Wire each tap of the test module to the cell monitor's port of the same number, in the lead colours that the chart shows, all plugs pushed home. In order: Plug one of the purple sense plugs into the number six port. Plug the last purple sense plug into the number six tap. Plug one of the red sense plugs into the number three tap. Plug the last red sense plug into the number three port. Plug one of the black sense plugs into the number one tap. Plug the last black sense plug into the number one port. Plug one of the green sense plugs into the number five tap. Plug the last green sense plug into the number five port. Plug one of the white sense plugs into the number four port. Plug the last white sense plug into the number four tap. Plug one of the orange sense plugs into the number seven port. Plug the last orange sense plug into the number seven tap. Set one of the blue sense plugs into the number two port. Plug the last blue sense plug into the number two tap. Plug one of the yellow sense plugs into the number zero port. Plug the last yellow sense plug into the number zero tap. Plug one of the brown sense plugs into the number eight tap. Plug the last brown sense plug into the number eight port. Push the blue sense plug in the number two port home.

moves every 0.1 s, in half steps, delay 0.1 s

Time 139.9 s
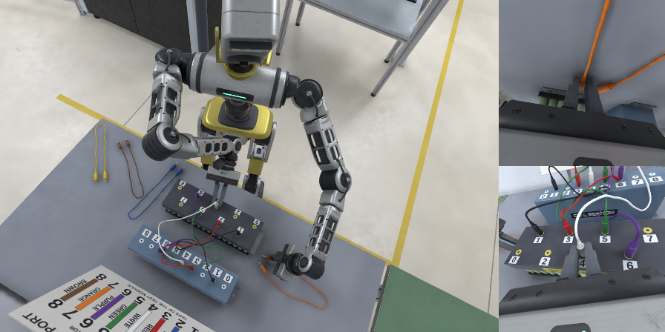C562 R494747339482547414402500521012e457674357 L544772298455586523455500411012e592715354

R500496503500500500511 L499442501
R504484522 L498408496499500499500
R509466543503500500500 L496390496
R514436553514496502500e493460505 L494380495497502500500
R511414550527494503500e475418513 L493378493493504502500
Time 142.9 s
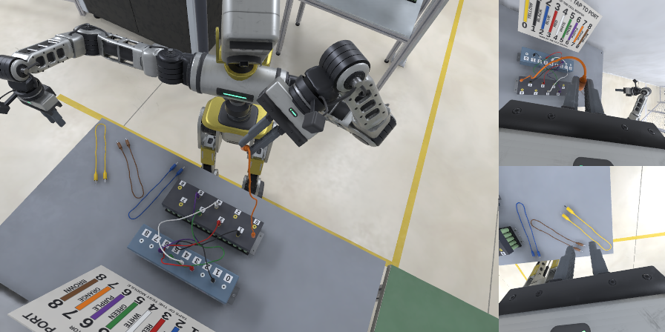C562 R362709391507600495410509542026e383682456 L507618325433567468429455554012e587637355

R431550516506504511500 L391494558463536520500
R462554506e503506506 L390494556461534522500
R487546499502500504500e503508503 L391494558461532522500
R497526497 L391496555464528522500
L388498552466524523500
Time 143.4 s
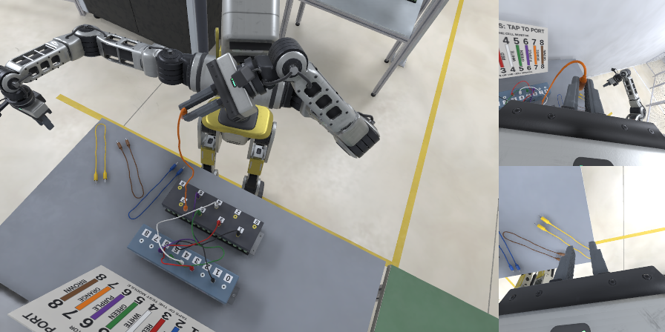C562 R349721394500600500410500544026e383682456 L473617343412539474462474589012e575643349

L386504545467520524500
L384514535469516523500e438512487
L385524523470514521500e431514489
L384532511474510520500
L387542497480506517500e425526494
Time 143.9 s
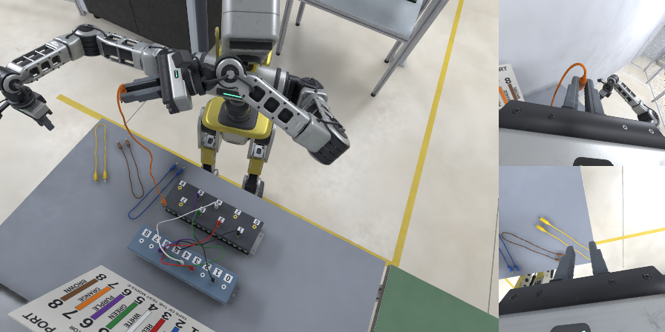C562 R349721394500600500410500544026e383682456 L441621352403513481480496598012e556647345

L390548484484504515500e423530498
L398554475491504513500
L406558469498502509500
L415556466500500506500
L422556467502498504500
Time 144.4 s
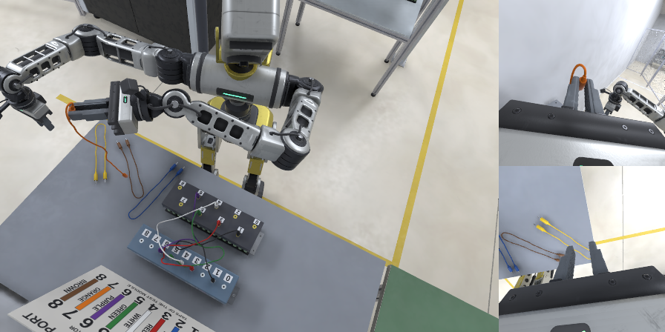C562 R349721394500600500410500544026e383682456 L413636347401502484484502599012e536657346

L432556468503498503500
L442554469
L450552471501496501500
L459552474
L463560475503496500500
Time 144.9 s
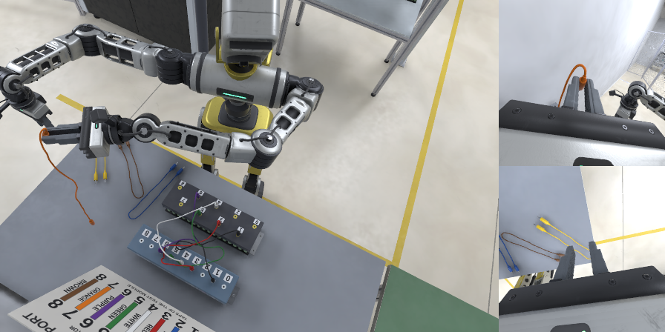C562 R349721394500600500410500544026e383682456 L398650340402501483483500598012e522665351

L470572473504494498500
L493592469505488494500
Re501500501 L518608465507480490500e507594490
R501500499 L543608455512470484500e519594488
L558602450516460479500e525572490
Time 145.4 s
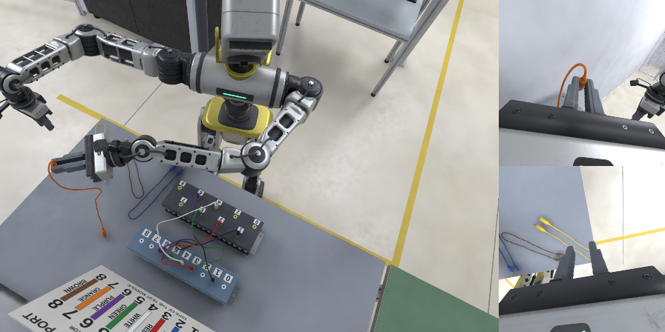C562 R349721394500600500410500544026e383682456 L399676331406510468467496594012e521686350

L570594447517454478500
L575588444519450476500
L582584442519448476500
L586582443519446476500
L588580445516446479500
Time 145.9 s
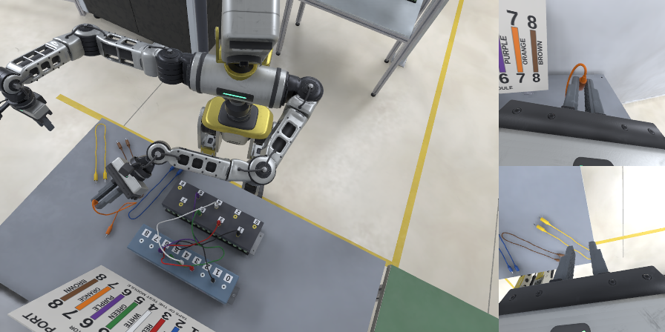C562 R349721394500600500410500544026e383681456 L420700315435536433427493568012e526696349

L588582447513450480500
L587586449510456482500
L580590456509462487500
L562592467505474491500
L541588478503486494500
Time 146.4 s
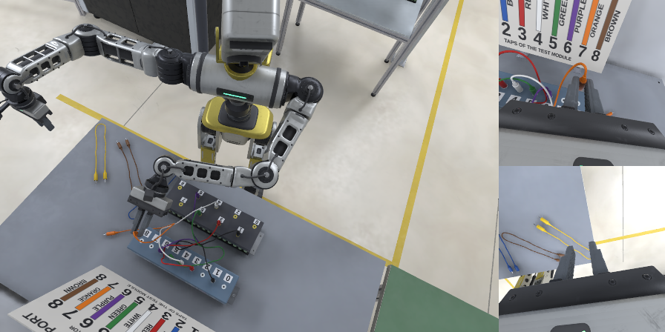C562 R349721394500600500410500544026e383681456 L440722304467549419407499537012e529702349

L521574489
L507556495
L501530499
L499508501
hold
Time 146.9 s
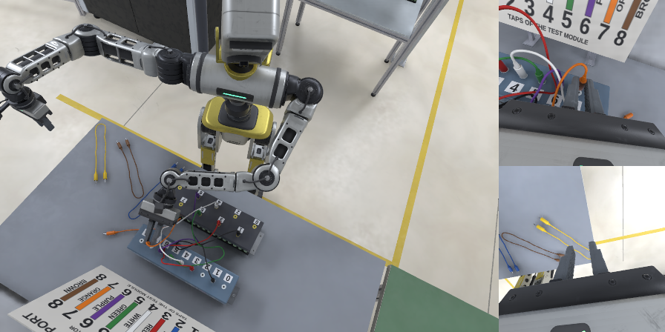C562 R349721394500600500410500544026e383681456 L444737301471550418406500533012e532709351

hold
L501504501499500501500
L501506501496500502500
L501508501
L500508500
L500510500
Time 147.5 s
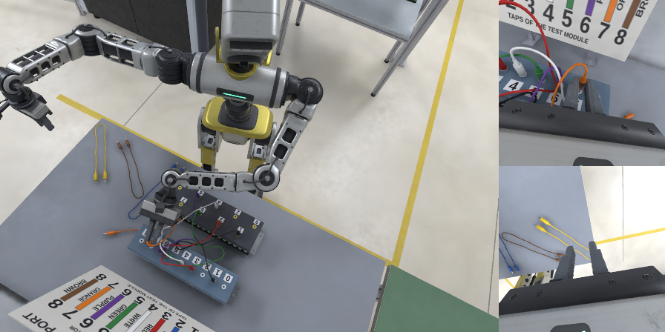C562 R349721394500600500410500544026e383681456 L445738302471549418406500533012e533710351

L500512500
hold
L500506500
hold
hold
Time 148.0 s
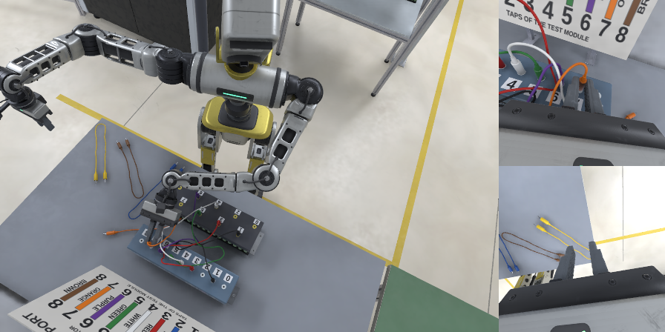C562 R349721394500600500410500544026e383681456 L445740302471548417406500533012e532711351

R500500500 L500512500
L500518500504500498500
L500520500
L500522500
L500522500
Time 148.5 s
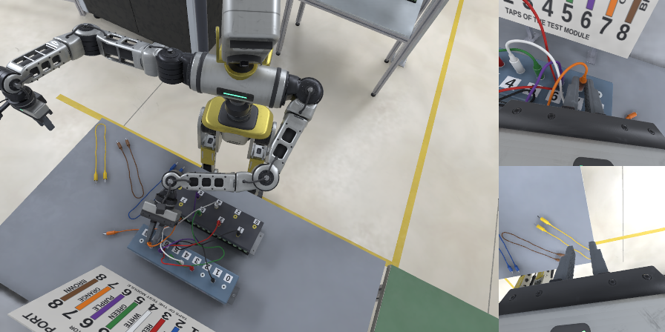C562 R349721394500600500410500544026e383681456 L444741302471548417406500533012e532711352

L500520500
hold
hold
L500508500
L500500500
L500498500
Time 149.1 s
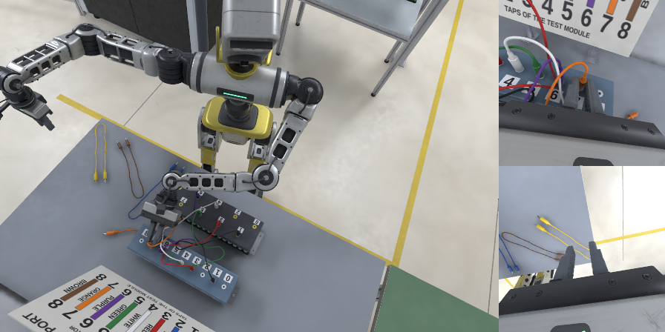C562 R349721394500600500410500544026e383681456 L444742302471548417406501533012e532712352

L501498501500500500500
hold
hold
R516504479500486500500 L500498500500500500514
R532508456500472500497 L502496504500500500511
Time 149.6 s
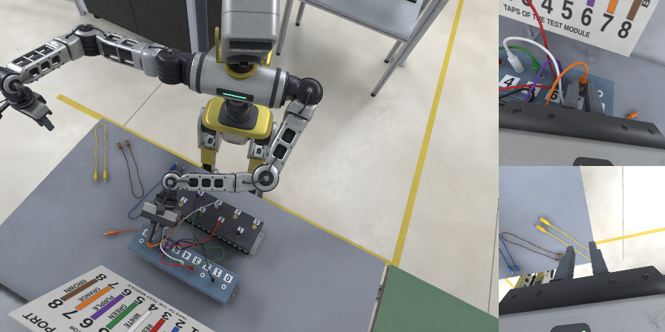C562 R350721393500600500410500543026e383681455 L444742301471549418406501533016e532712352

R545512433500454500500 L508484521
R554518419499438501500 L513466539
R560522416500432503500 L515436549499504501500
R561522415500430500500 L519414547496506502500
R559522414500430500500 L533416532493510502500
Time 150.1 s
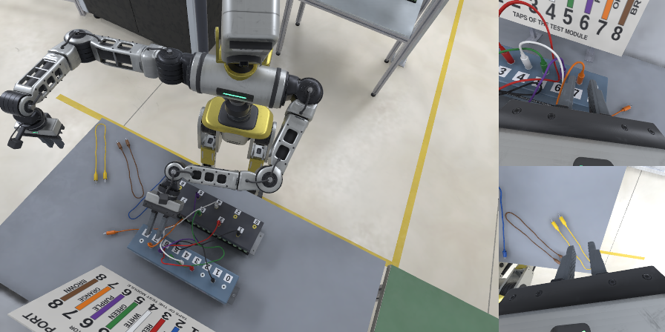C562 R364726373499600500400499491023e379679441 L447731311469548418407500536023e537709348

R558524415499430501500 L552430514492512503500
R557526416499430501497 L581448500490518508500
R557528416501430501500 L604464492489522509500
R558532418501430501500 L616478489489526512500
R557534419501430501500 L616488489491528513500
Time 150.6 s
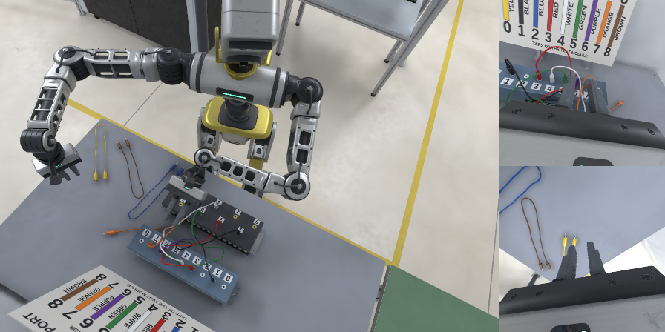C562 R380733349498600500429499430020e380679419 L468716313453539421414498550023e569707343

R554538419499430501500 L616492489491528513500
R556542421499430501500 L617492490492528515500
R553550424501430501500e531496418 L617494490495528517500
R550558427501432501500e538498419 L617496490498526517503
R542566436499442501500 L617498490501522517500
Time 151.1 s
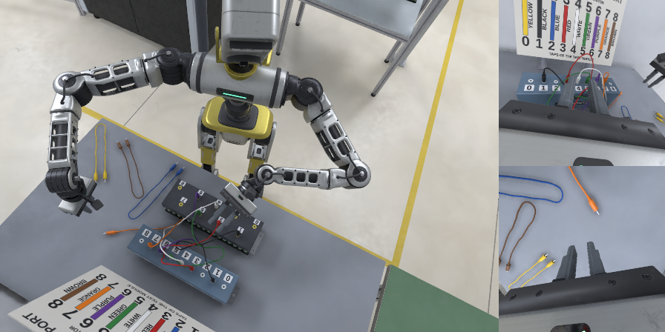C562 R394744329497600500482500402020e386681400 L497714310431526433429492570023e607702356

R533576452500454500500 L619498491504520517500
R518568471500474500500 L619498491508516512500
R508550488499492501500 L618498488509512508500
R500526497 L616496489512506505500
L613498489514500502500
